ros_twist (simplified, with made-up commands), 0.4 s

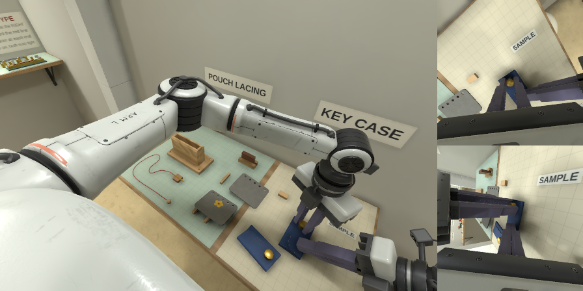R 406 2 25, 2 83 -55, -1 -55 -84, 0. L 459 21 25, 0 0 -100, -47 -88 0, 20. Base. Camera 136 51 509, 59 45 -67, 60 -80 0

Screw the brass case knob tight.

right_twist: {linear: {x: 0.000, y: 0.000, z: 0.000}, angular: {x: 0.00, y: 0.00, z: 0.00}}
right_gripper: {position: 0.005}
left_twist: {linear: {x: 0.000, y: -0.001, z: 0.000}, angular: {x: 0.00, y: 0.00, z: -1.31}}
left_gripper: {position: 0.035}
cmd_vel: {linear: {x: 0.000, y: 0.000}, angular: {z: 0.000}}
